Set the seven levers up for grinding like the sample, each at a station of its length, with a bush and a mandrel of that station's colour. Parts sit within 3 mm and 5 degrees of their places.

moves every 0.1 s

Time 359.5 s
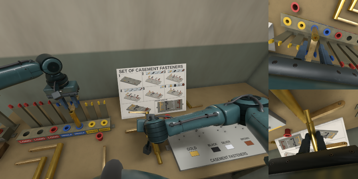C540 R515620331498576564400498500018e590568306 L426600336499600499402499481034e384540275

R504487546526506499500 L524467519502475497500
R496484542526505498500 L534469526503472497500
R485480536526504498500e472505511 L543474529502471497500e534485528
R475476529525503497500e462503514 L549478528500470497500
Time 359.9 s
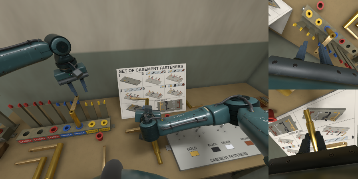C540 R514613352506543590400498508018e584570309 L441585347503600503419504442034e394534285

R463471522523502496500 L551479526499470498500
R456469516520501496500 L550477523499471499500
R451468510517500497500e449500509 L546471518499471500500
R451469506514500498500e450496507 L541467513498470501500
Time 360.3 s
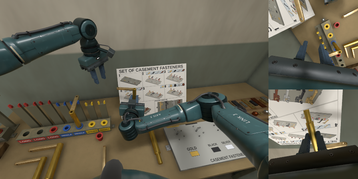C540 R499602359510516598400501510018e563571313 L460577356503600502447504415034e416528296

R455473504510500499500e455496503 L532468508498473501500
R462478503507500500500e464495501 L523474503498477501500
R473485501 L512489501499484501500
R484490500502499500500 L505504500500490500500
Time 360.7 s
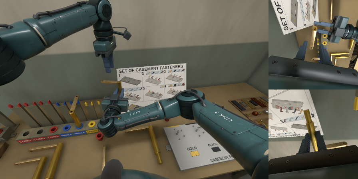C540 R480591361510502599401500510018e547569314 L473564359500600500484500401034e430522298

R493495501 L501510500
L500508500500499500500
L501505500
hold
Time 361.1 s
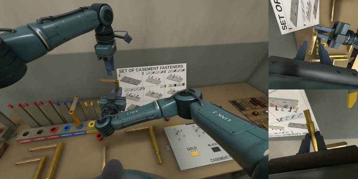C540 R478589361509501600400500509018e545569314 L473567359500600500489500401034e430524299

L500500500
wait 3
L500501500
L499502500
hold
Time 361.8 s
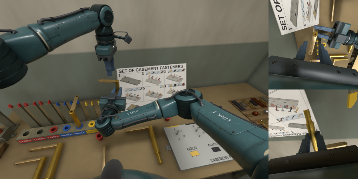C540 R478589361509501600400500509018e545569314 L473568360500600500488500401034e430524299

hold
hold
L502505499499500500500
L503512498497499500500
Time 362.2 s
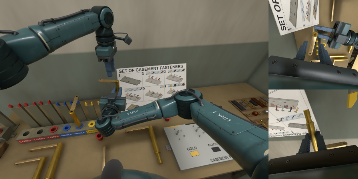C540 R478589361509501600400500509018e546569314 L473569359500600499488500401034e430525299

L503518498
L501521499
L499522499
L500521499
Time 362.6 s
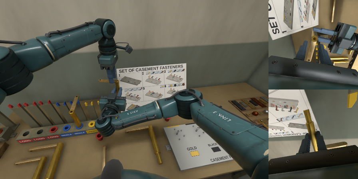C540 R478589361509501600400500509018e546569314 L474579359500600497489497401034e429529300

L500516500e497505500
L500512500500500500466
L500507499
hold
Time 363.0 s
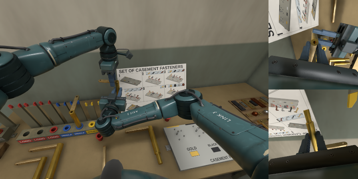C540 R478590361509501600400500509018e545569314 L474584359500600497489497401019e429532300

L500500500
R500499500
hold
L500500500
R500499500500501500515
hold
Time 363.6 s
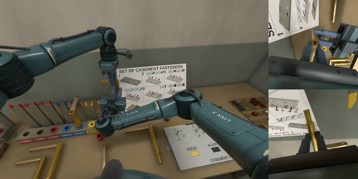C540 R478590361510501600400500510023e545569314 L474584359500600497489497401015e429532300

R500500500500500500500
hold
R500501499
R500501496
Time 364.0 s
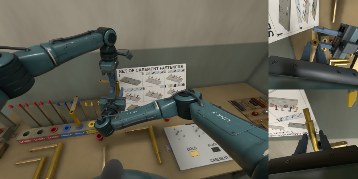C540 R478590361510501600400500510033e545569314 L474584359500600497489497401015e429532300

R499500492
R499500484
R498500478 L499498500
R499501478496500497500 L496496503500502500500
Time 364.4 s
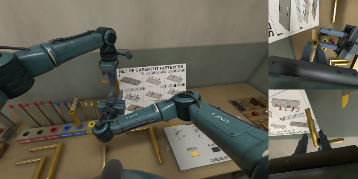C540 R478590354510501600400500510033e544571313 L474584359500600497489497401015e429532300

R502502483492500493500e500496502 L491494507501504500500
R511504500485499488500 L485491512502508501500
R521506517479498484494 L480488515502513503500
R533508526476495482500 L482489513502519505500
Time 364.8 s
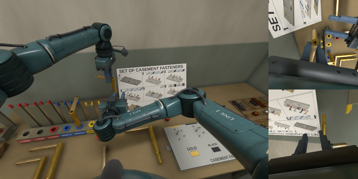C540 R482591354510521597402519506033e550567315 L468580364498600499477499403015e430531300

R541509526475492482500e550477507 L488492507502524507500
R548509522476490483500e558475502 L496496499501526506500
R553508518477489484500e560475496 L503499492500527505500
R557508513478488485500e562476489 L505501485499527503500
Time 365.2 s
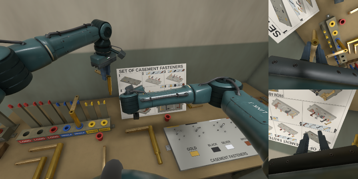C540 R502595364506552585411542481027e574557316 L465579364490599503443497418015e429529299

R559509508480487486500e559478483 L505501480498527500500
R561509505481485486500e555477478 L501500476497527498500
R561509503482485487500 L496501472497526497500
R561509502483484488500 L489503469497525497500e465500488
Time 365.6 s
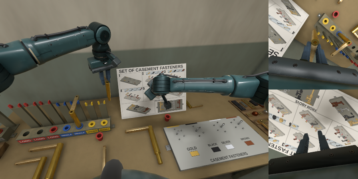C540 R528599367503573568428549451027e598548307 L465580354493600503415496448015e418529297

R561510501483484488500 L484508469497524496500
R560510501484484489500 L484520474497521496500
R559511501485483489500 L486533480498517497500
R559513502485482490500 L491539488498512498500
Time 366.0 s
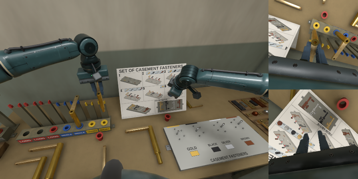C540 R555603368502587550452544424027e613543295 L459588343500600501403500478015e404534291

R558513502485482491500 L496538494499507499500
R557515504485482491500e509496489 L498529498
R555516505486481491500e502497498 L499517499
R553518507485480492500 L500507500
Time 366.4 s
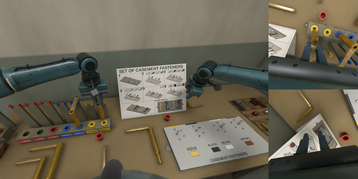C540 R579610370503595530480530407027e617543290 L458601341501600500401501484015e402541290

R552522507485480493500
R547526507485480494500
R540528507485481495500
R526527505488485497500
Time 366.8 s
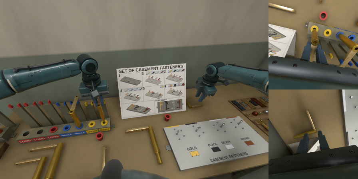C540 R599621373505600508510508401027e611547297 L458602341500600500401501484015e402541290

R514524503492490498500
R506518501497495499500
R502511500
R501505500
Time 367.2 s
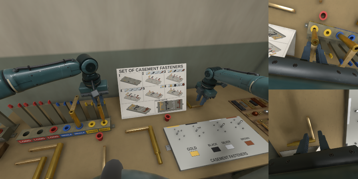C540 R603629374506600502519501402027e606551301 L458602341501600500401501484015e402541290

hold
hold
hold
R499502501 L501502500499500501500
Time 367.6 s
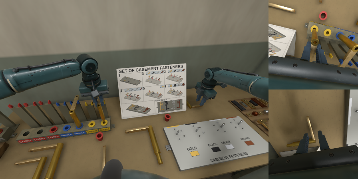C540 R603629374506600502519501402027e606551301 L458602341500600500401500484015e402541290

R497504503499499499500 L501505500499500502500
R496505504 L500507500499500502500
R496505503500499500500 L500507500
R498509502500499500500 L500506499
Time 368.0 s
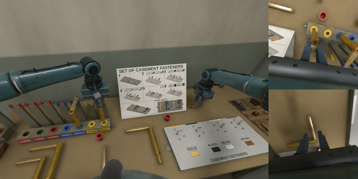C540 R602632375507600501520500402027e603553303 L458606341498600499401498484015e404543291

R499514502 L500506499e500499500
R500518501 L500507500
R501518500 L500506500
R501516500 L500503500
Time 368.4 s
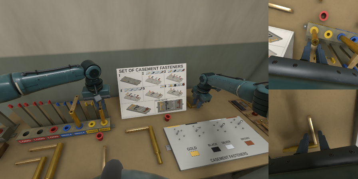C540 R602639376507600501521500402027e600557304 L458609341498600499401498484015e404543291

R501512500500500500473
R500507500 L500499500
hold
R500501500
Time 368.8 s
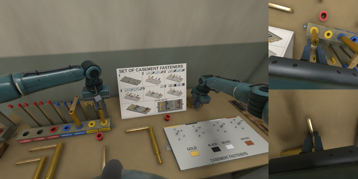C540 R602642376507600501521499402008e598559305 L458609341498600499401498484015e404543291

hold
hold
R506500498 L500504500
R512500496 L500509500
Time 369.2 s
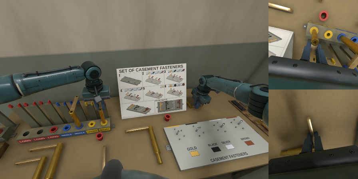C540 R603642375507600501521499402007e598559305 L458610341498600499401498484015e404544291

R519500493e508496495 L500511499
R521500492 L500510499500500500515
R522500492 L500506500
R520499493 L500503500
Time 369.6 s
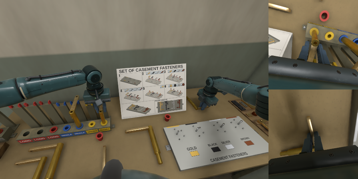C540 R612642372507600501521499402007e601558303 L458614341498600499401498484029e404546291

R515499495
R511499497500500500520
R506499498
hold
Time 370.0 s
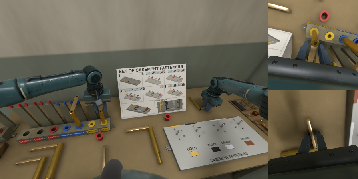C540 R616642371507600501521499402024e603558301 L458614341498600499401498484030e404546291

hold
L500499500
L500496500
L500492500
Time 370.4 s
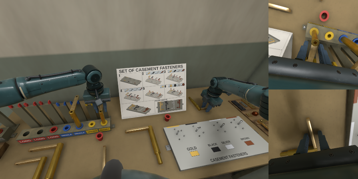C540 R616642371507600501521499402027e603558301 L458613341498600499401498484030e404546291

R500497500 L500486500
R499492500 L500480499
R499485500501501500500 L501480495499501500500
R499480500502504500508 L501485489498502501524
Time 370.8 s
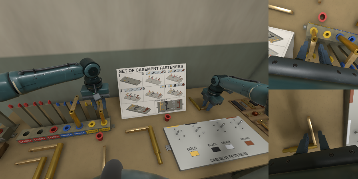C540 R615637371507600502520500402028e605556300 L458605339498600498401498485030e403543291

R497480501504514502500 L500496478497504501500
R494484502507525505500 L499509467496505501500
R493488504509531507500e513490490 L495525462499502500500e479508487
R492492506509532508500 L492536464503498498500
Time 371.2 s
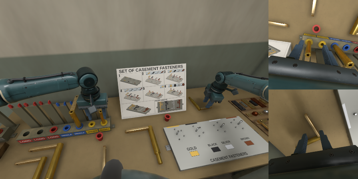C540 R613631372501599511482511402035e611552296 L456612325497600496401497489054e397544287

R489494509508532508500 L493537475504496498500
R488494510507532509500 L496533488503497498500
R489494511507532509500 L498524496501498499500
R488493512507532510500 L499516499
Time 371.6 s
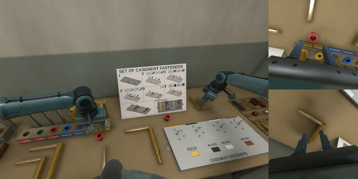C540 R608628377496597522438515423035e614551293 L455624320500600500401500484054e392551282

R487491512507531510500 L500507501
R489490510507531511500 L500503500
R491490508507531512500
R493492506507529512500e507495492
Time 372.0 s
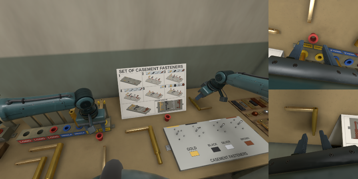C540 R604624380493594533411509456035e616550291 L455626320500600500401500484054e393552282

R496500504505522510500e504498496
R498507502503515507500e501501499
R499510501502508504500
R499509500
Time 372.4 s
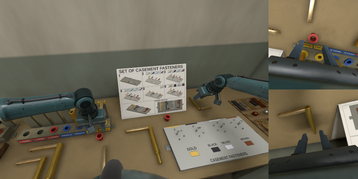C540 R602627382492591540402500480035e617550289 L455626320500600500401500484054e393552282

R500505500 L500500500
hold
R500500500
hold
L500501500
L501506499
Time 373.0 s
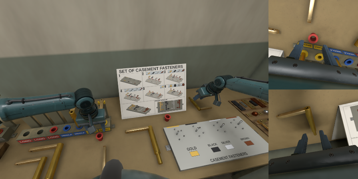C540 R602628382492591540402500480035e617550290 L455626320500600500401500484054e393552282

L502513497501500500500
L501518497
L501520499
L500518500
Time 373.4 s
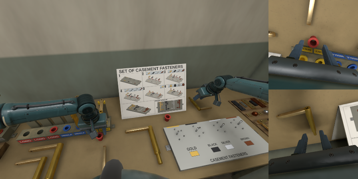C540 R602627382492591540402500480035e617550290 L455633319500600501401500484054e393556282

L500513501500500499460e502503501
L500508500500500500460
L500503500500500500460
L500501500500500500460
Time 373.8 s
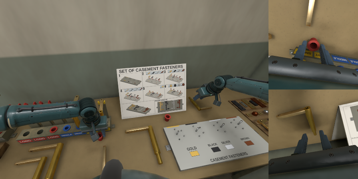C540 R603627382492591540402500480035e617550290 L456636319500600501401500484038e394556283

L500500500500500500464
L500500500
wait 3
L500496500
L500491500
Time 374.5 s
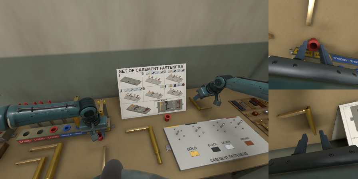C540 R603627382492591540402500480035e617550290 L455636319500600500401500484035e394556283

L499485500
L496480500500501500500
L484477500499505500500
L470475499499509500500
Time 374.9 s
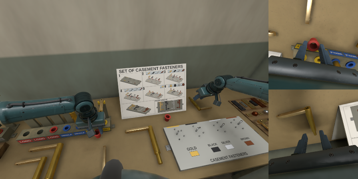C540 R602627382492591540402500480035e617550289 L452628319500600500401500488035e391552281

L454476498499512500500
L442480498499515500500
L436485498500516501500e471485464
L434490499500516501500e474488462
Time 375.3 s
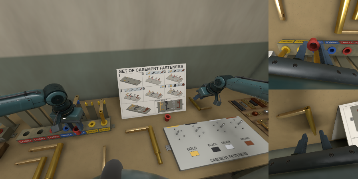C540 R603627382492591540402500480035e617551289 L433620319500600499400500506035e378546267

L433493500500515500500e479493464
L433495501500514500500e484494469
L434496503500513500500
L436495505501512500500
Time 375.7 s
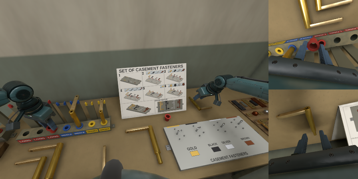C540 R602627382492591540402500480035e617550289 L400616319501600499404501529035e370543253

L444499504501510501500
L456504504501508501500
L474509503501506501500
L489512502
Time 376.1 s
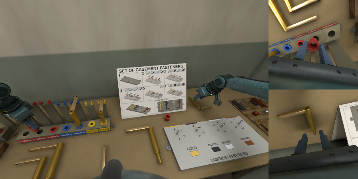C540 R603627382492591540402500480035e617550289 L381617321501600500409501541035e369544248

L497512501500501500500
L499509500500501500500
L500505500
hold
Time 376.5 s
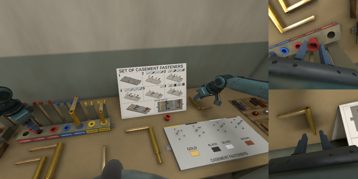C540 R603627382492591540402500480035e617550289 L380621321501600500409501542035e369545249

hold
hold
R500508501499500500500 L501501503
R500516502 L501502505
